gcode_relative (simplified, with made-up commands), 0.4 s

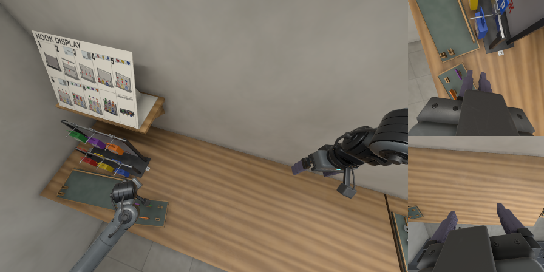R 391 -348 426, 0 0 -100, 0 -100 0, 94. L 332 358 167, 20 31 -93, 78 -62 -3, 17. Head 4 62. Camera 224 5 946, 47 3 -88, 7 -100 0

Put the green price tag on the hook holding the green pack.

T2 G91 G1 X-54.9 Y-41.2 Z-67.0 A-2.3 B0.2 C27.6 S17.4
